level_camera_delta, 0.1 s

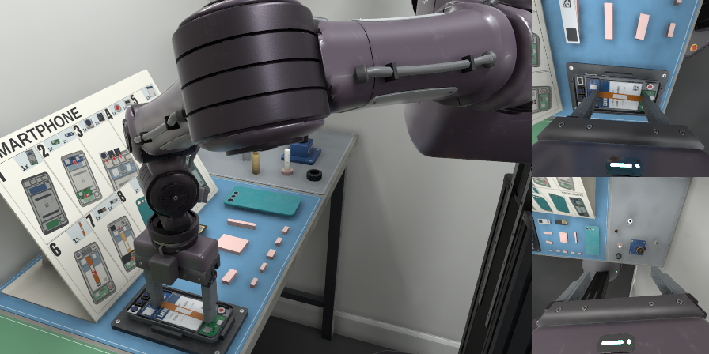R 40 170 1014, 0 100 0, 17 0 99, 110. L -127 514 535, 0 100 -1, 93 0 -36, 78. Base. Camera 548, 0 48 88, 100 1 0

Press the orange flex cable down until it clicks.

R498500500500500500500 L498488510501499500460 B500500500
